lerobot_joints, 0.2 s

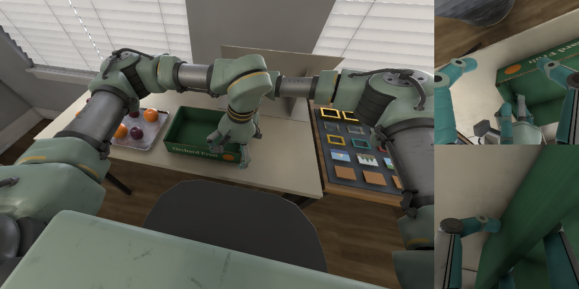R joints 92 11 -106 85 -109 83 138, 515 7 17, 0 7 -100, -1 100 7, 4, tips 0 -17 134, 6 4 131, -5 4 131. L joints 88 16 -82 118 -132 125 156, 377 27 113, 0 4 -100, -14 99 4, 98, tips 0 57 147, 48 -28 147, -51 -29 147. Torso joints 259. Base. Head 12 54. Camera 98 15 525, 57 12 -81, 20 -98 0
{"right_j1.pos": 92.2, "right_j2.pos": 10.9, "right_j3.pos": -106.5, "right_j4.pos": 84.8, "right_j5.pos": -109.1, "right_j6.pos": 83.2, "right_j7.pos": 138.3, "right_grip.pos": 3, "right_thumb_x.pos": 0.0, "right_thumb_y.pos": -17.1, "right_thumb_z.pos": 133.6, "right_index_x.pos": 5.8, "right_index_y.pos": 3.8, "right_index_z.pos": 130.9, "right_middle_x.pos": -5.1, "right_middle_y.pos": 3.9, "right_middle_z.pos": 130.7, "left_j1.pos": 87.5, "left_j2.pos": 16.4, "left_j3.pos": -81.6, "left_j4.pos": 118.2, "left_j5.pos": -131.9, "left_j6.pos": 125.1, "left_j7.pos": 156.2, "left_grip.pos": 69, "left_thumb_x.pos": 0.0, "left_thumb_y.pos": 57.1, "left_thumb_z.pos": 146.6, "left_index_x.pos": 48.3, "left_index_y.pos": -27.9, "left_index_z.pos": 146.5, "left_middle_x.pos": -50.8, "left_middle_y.pos": -29.2, "left_middle_z.pos": 146.6, "t1.pos": 258.7, "forward.pos": 0.0, "left.pos": 0.0, "turn_left.pos": 0.0, "pan.pos": 11.7, "tilt.pos": 53.8}

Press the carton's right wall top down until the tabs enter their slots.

{"right_j1.pos": 92.1, "right_j2.pos": 11.0, "right_j3.pos": -106.5, "right_j4.pos": 84.8, "right_j5.pos": -109.1, "right_j6.pos": 83.1, "right_j7.pos": 138.3, "right_grip.pos": 2, "right_thumb_x.pos": 0.0, "right_thumb_y.pos": -0.3, "right_thumb_z.pos": 121.3, "right_index_x.pos": -12.1, "right_index_y.pos": -7.2, "right_index_z.pos": 113.9, "right_middle_x.pos": 12.4, "right_middle_y.pos": -7.1, "right_middle_z.pos": 114.5, "left_j1.pos": 87.6, "left_j2.pos": 15.4, "left_j3.pos": -81.8, "left_j4.pos": 116.9, "left_j5.pos": -132.1, "left_j6.pos": 124.8, "left_j7.pos": 156.0, "left_grip.pos": 66, "left_thumb_x.pos": 0.0, "left_thumb_y.pos": 55.7, "left_thumb_z.pos": 146.6, "left_index_x.pos": 46.5, "left_index_y.pos": -27.2, "left_index_z.pos": 146.5, "left_middle_x.pos": -46.8, "left_middle_y.pos": -27.2, "left_middle_z.pos": 146.6, "t1.pos": 258.7, "forward.pos": 0.0, "left.pos": -0.1, "turn_left.pos": 0.0, "pan.pos": 11.7, "tilt.pos": 53.7}
